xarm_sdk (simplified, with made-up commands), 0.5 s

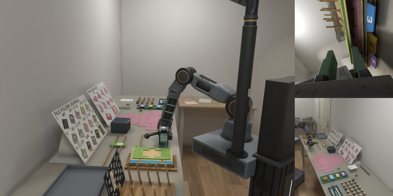R 299 283 64, -76 61 -22, 17 -14 -98, 32. Base. Camera -596 1009 581, 80 -55 -22, -57 -82 1
arm.set_servo_cartesian([299.5, 283.1, 64.3, -102.7, -0.2, 51.3])
arm.set_gripper_position(293)
base.move(0.0, 0.0, 0.0)

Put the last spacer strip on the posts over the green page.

arm.set_servo_cartesian([360.4, 242.5, 91.7, -118.7, 7.7, 27.7])
